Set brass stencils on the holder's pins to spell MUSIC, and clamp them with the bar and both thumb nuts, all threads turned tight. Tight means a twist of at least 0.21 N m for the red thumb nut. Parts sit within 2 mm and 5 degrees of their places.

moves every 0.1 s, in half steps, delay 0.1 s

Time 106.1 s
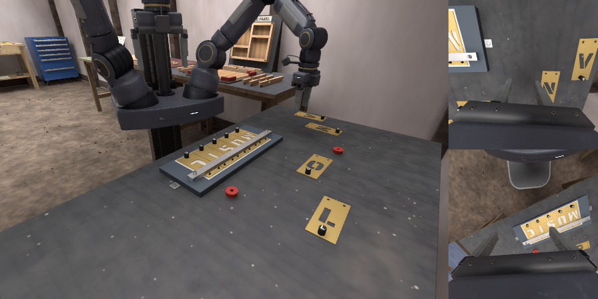C529 R457523411500600500588500548110e389445446 L573565452500600501568500573047e541464513

L546516403500424500500
L547516404499424498500
L547516402499424498500
L545516405499426498500
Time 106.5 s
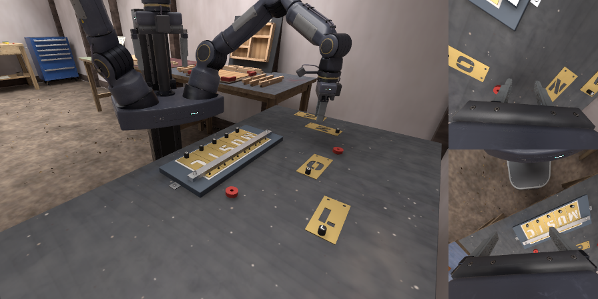C529 R457523411500600500588500548110e389446446 L583569431500600501521499598047e548476495

L543526407499430498500
L541536416499438498500
L528542440499458498500
L515542469499480498500
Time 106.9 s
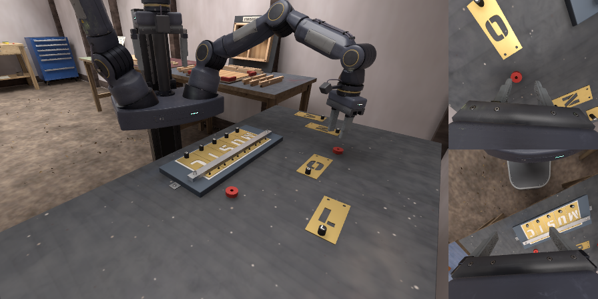C529 R457523411500600500588500548110e389446446 L591575413499600501474499597047e549491476

L506532491499494498500
L503522500499498498500
L501510502
L498508501
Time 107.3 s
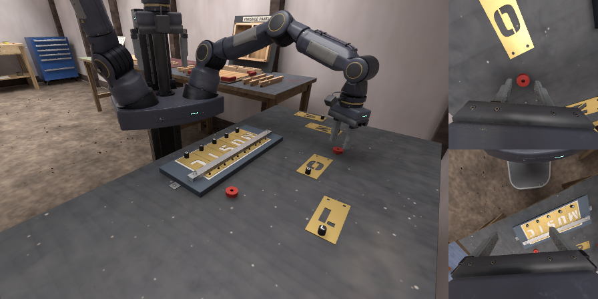C529 R457523411500600500588500548110e389446446 L593581410500600500469500595047e549499471

hold
hold
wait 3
L500506503
L500514503
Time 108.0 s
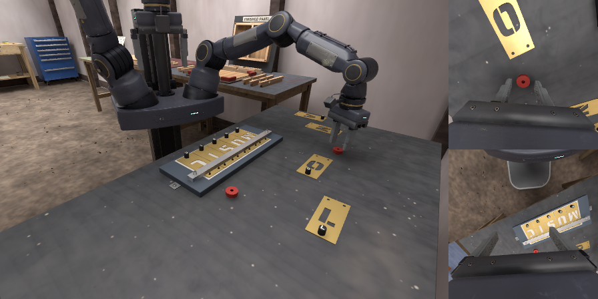C529 R457523411500600500588500548110e389446446 L593582410500600500469500595047e550499471

L500520503
L498520501
L498516501
L498512501
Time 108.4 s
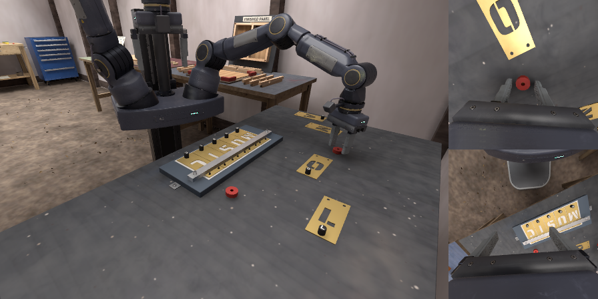C529 R457523411500600500588500548110e389446446 L593586410500600500469500595047e550501471

L498508501
L498504501
hold
L498498501500500500460
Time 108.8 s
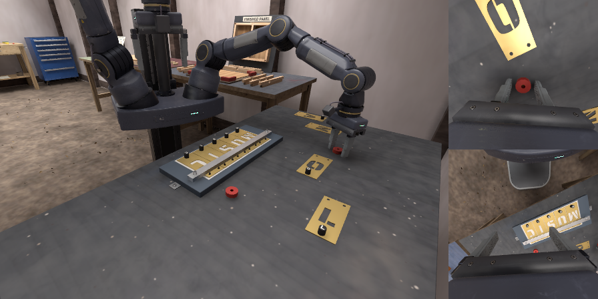C529 R457523411500600500588500548110e389446446 L593588410500600500469500595047e550503470

L497498502500500500460
L496498501500500500460
hold
L498498501500500500460
hold
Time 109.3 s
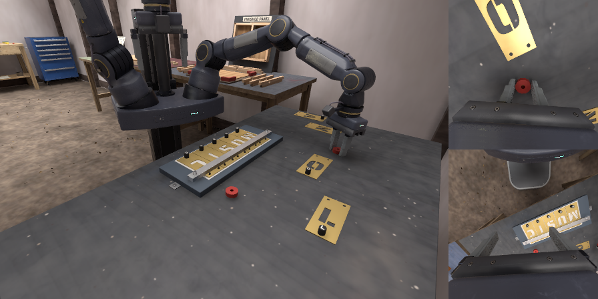C529 R457523411500600500588500548110e389446446 L593588410500600500469500595029e550503470

hold
L498498501
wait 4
L498484501
L497466502500498500500
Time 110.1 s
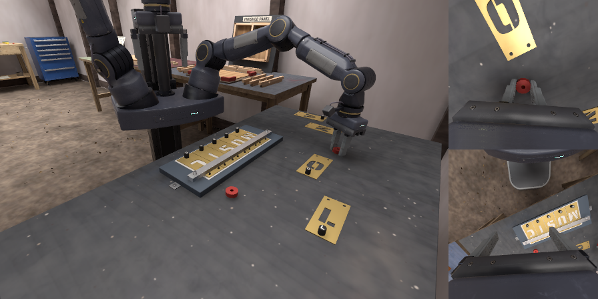C529 R457523411500600500588500548110e389446446 L593588410500600500469500595028e550503470

L485432506500488500500e495458516
L468410514500474500500
L434414528500456500500
L403444543500442500500
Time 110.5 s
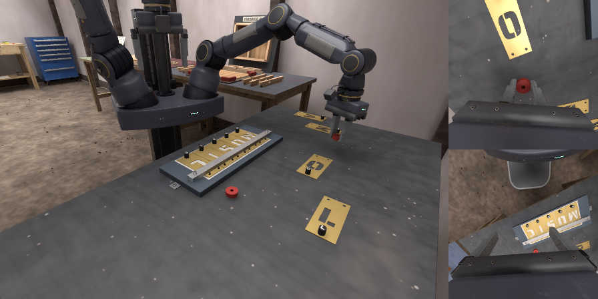C529 R457523411500600500588500548110e389445446 L589574412500600500457500590028e549494474

L383470553500436500500
L377488555501434502500
L372498556501434502500
L373500557501434502500
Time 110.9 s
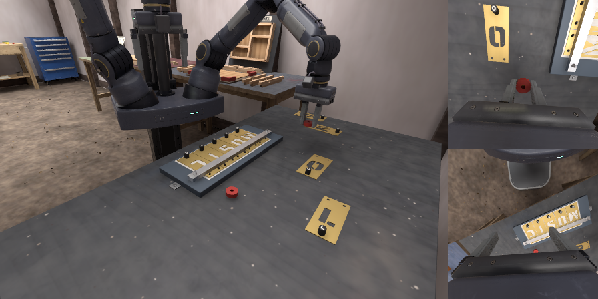C529 R457523411500600500588500548110e389445446 L566569423500600500422500562028e539472483

L380504555501438502500e451446528
L389508551501444502500e458460521
L418520537501462502500e472478506
L448528523501480502500e487494492
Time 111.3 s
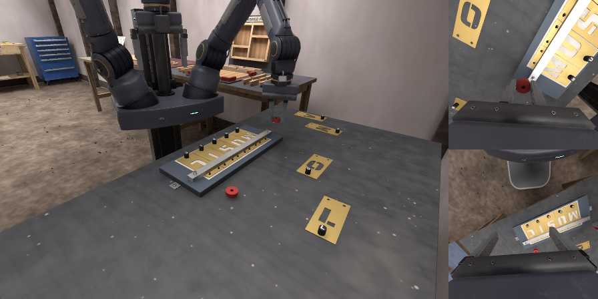C529 R457523411500600500588500548110e389445446 L542571434500600500403500526028e529460490

L478526511e501506487
L492520503
L498514501
L498508501
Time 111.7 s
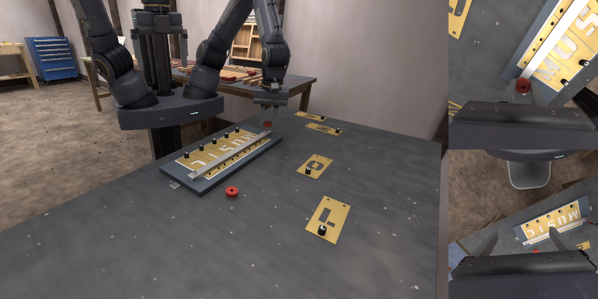C529 R457523411500600500588500548110e389445446 L538575435499600500402499521028e527460488

hold
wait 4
L500500503499500498500
L501504502500500497500
L501506502500500497500
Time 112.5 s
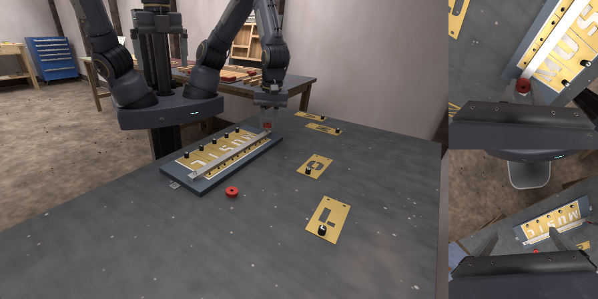C529 R457523411500600500588500548110e389445446 L538577435499600500402499521028e528460487

L500508500
L498508501
L498510501
hold
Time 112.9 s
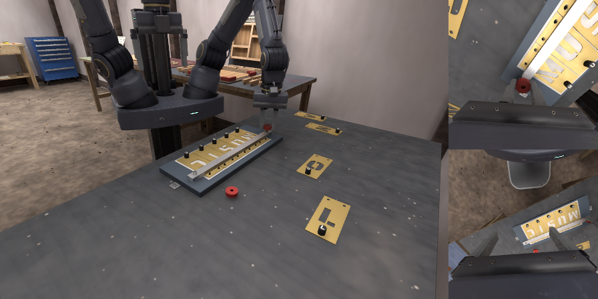C529 R457523411500600500588500548110e389445446 L538578435501600500402500521028e527461486

hold
L500500503
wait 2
R505506494500498500460
R515516484500494500460
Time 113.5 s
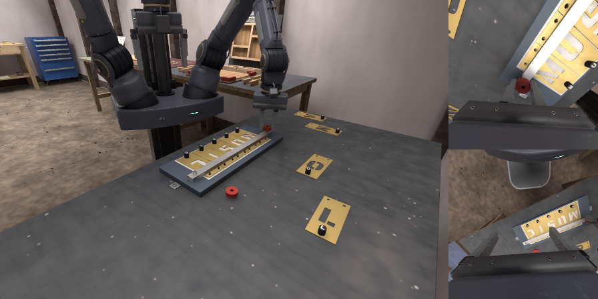C529 R457523411500600500588500548110e389445446 L538579435500600500402500521028e528461485

R531532465500478500460
R544548448500458500460
R553556440499442498462
R553558437499432498500
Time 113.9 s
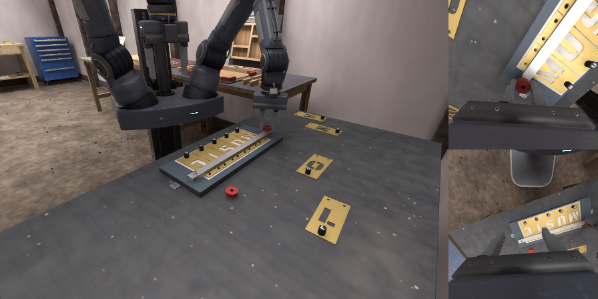C529 R463529404499600500579500561072e398447440 L538579435500600500402500521028e528461485

R555556436499428498500
R554556438499428498500
R554558438497426500500
R554558438497426500500
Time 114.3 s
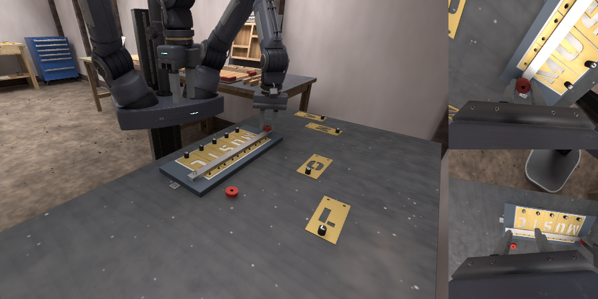C529 R475541391500600500540500592048e411454428 L538579435500600500402500521028e528461486

R555556436499426498500
R556556437500428500500
R555558436500426500500
R554558438499426498500
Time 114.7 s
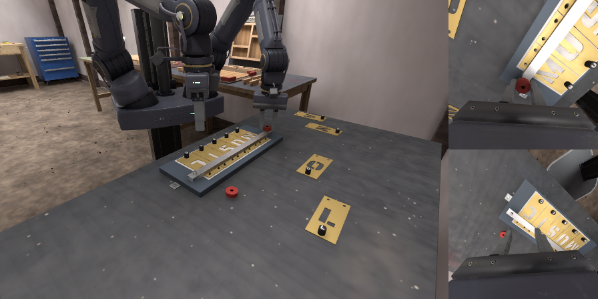C529 R486553377500600500489500599048e423467415 L538579435500600500402500521028e528461486

R551556438499428498500
R554560438499428498500
R549566445499434498500
R540570453499444498500
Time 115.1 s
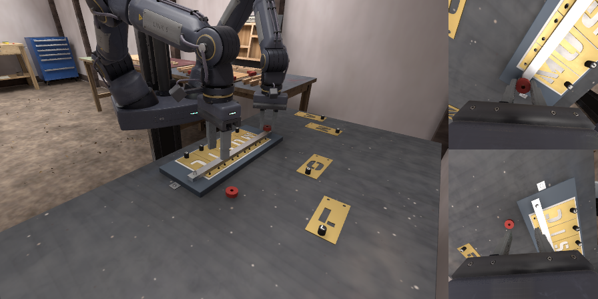C529 R497566364500600501441499581048e434486406 L538579435500600500402500521028e528461486

R526560471497464500500
R512546486497484500500
R505530496
R500520500
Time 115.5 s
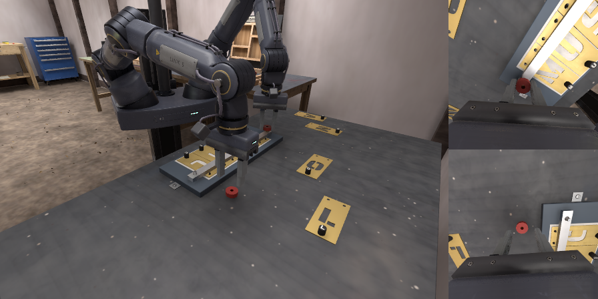C529 R503578357500600500421500561048e442502403 L538579435500600500402500521028e528461486

R498512501
R498506501
R498502501
hold
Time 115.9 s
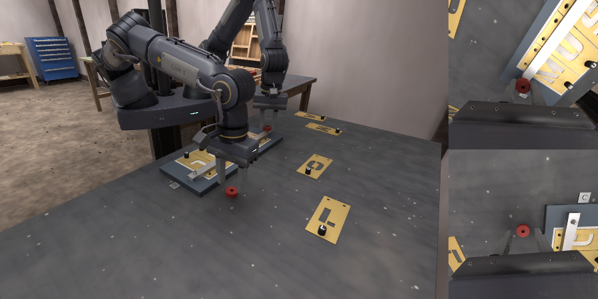C529 R503582357500600500421500561048e442504402 L538579435500600500402500521028e528461486

hold
R499506506
R499514506
R498520504
R498522501
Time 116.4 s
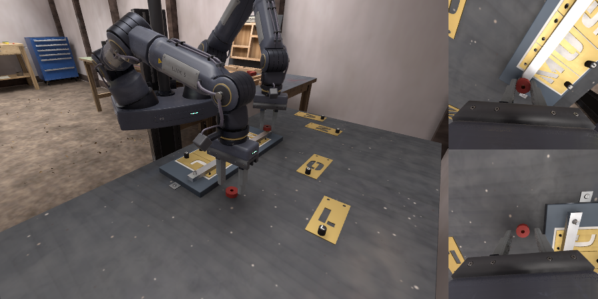C529 R503584357500600500421500561048e442504402 L538579435500600500402500521028e528461486

R500520503
R500514503
R498506501
R498502501
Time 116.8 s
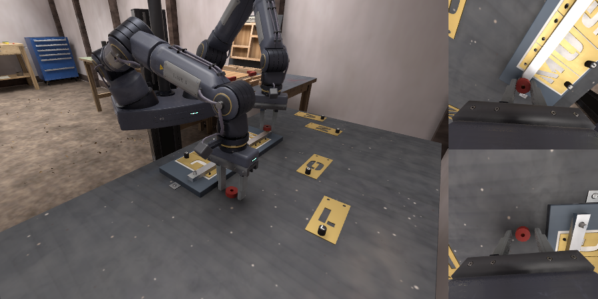C529 R504588357500600500421500561048e443506402 L538579435500600500402500521028e528461486

R498500501
R498500501500498500460
R498498501500498500460
R497498502500500500460
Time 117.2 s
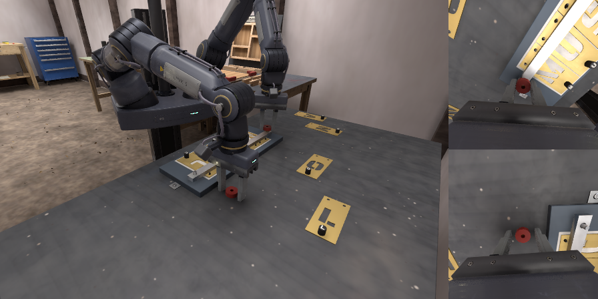C529 R504589357500600500421500561048e443507402 L538579435500600500402500521028e528461486

hold
R497498502500500500463
R498498501
hold
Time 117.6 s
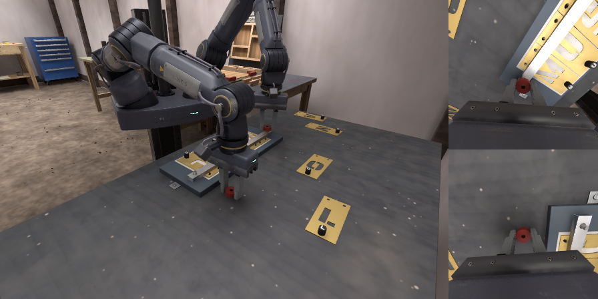C529 R503589357500600500421500561030e443507402 L538579435500600500402500521028e528461486

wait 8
R497486502
R497470502500498500500
R491438504500488500500
R480414510500476500500
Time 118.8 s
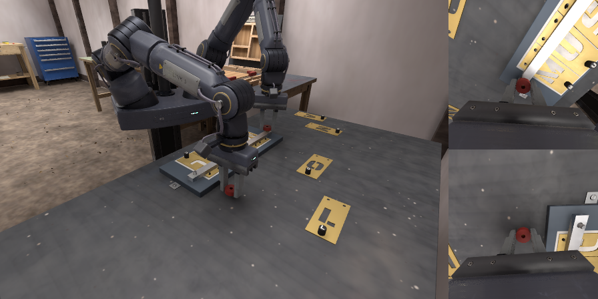C529 R503586357500600500420500561030e442505402 L538579435500600500402500521028e528461486

R450416524500462500500
R421438538502450499500
R404470545502448499500
R404498545500452500500
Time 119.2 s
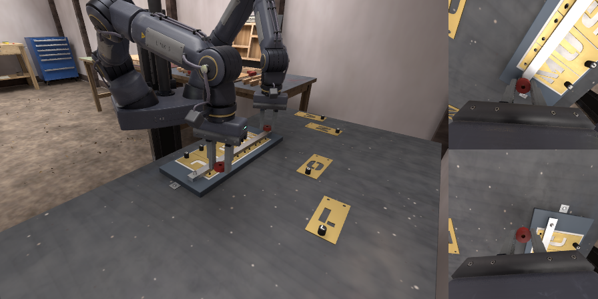C529 R494571361500600500408500539030e431489402 L538579435500600500402500521028e528461486

R427520536500464500500
R458528521501480502500
R484526509
R495520504
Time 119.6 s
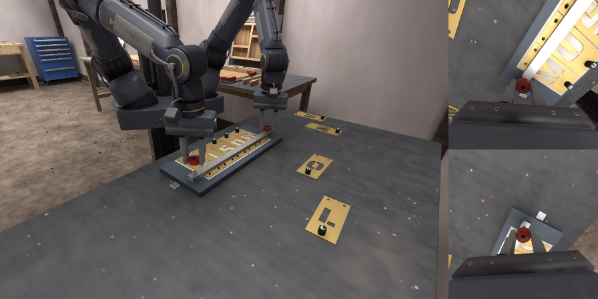C529 R480573368500600500401500514030e418480402 L538579435500600500402500521028e528461486

R498512501
R498508501
hold
hold
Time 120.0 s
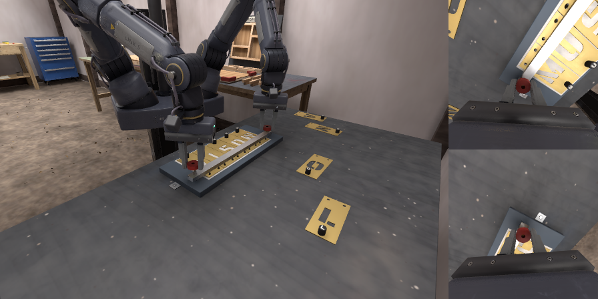C529 R479576368500600500401500513030e418481402 L538579435500600500402500521028e528461486

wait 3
R500500503
R504502502
R505506504
R504508502
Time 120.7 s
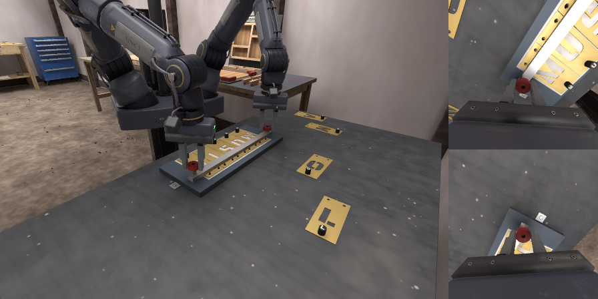C529 R480577369500600500401500513030e418482402 L538579435500600500402500521028e528461486

R500508503
R498508501
R498506501
hold
